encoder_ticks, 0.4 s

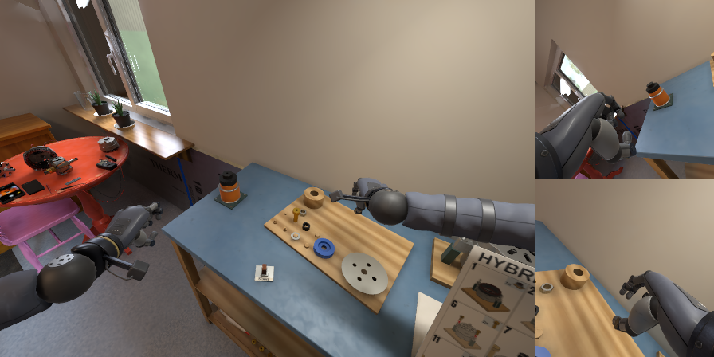R joints 92 65 -108 118 22 -69 95, 584 -333 166, 34 -13 -93, 87 -33 37, 41, tips 15 18 124, 24 74 125, 6 75 126, -10 40 66, -22 39 60. L joints 62 75 -83 129 -4 -42 87, 539 242 177, 56 -12 -82, -80 18 -57, 16, tips 17 -25 106, 17 -68 108, 6 -44 74, -10 -40 66, -22 -39 60. Torso joints 752. Base. Camera 137 -9 618, 79 -8 -60, -10 -99 0
3093,2785,819,3385,2293,1260,3130,41,15,18,124,24,74,125,6,75,126,-10,40,66,-22,39,60,2751,2901,1099,3518,2001,1566,3036,16,17,-25,106,17,-68,108,6,-44,74,-10,-40,66,-22,-39,60,752,0,0,2048

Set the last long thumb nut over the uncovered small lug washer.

3065,2599,847,3231,2431,1289,3077,41,15,19,124,24,75,125,6,75,126,-10,40,66,-21,39,59,2751,2901,1099,3517,2000,1567,3037,16,17,-25,107,17,-68,108,6,-44,73,-10,-40,66,-21,-39,60,752,0,0,2048
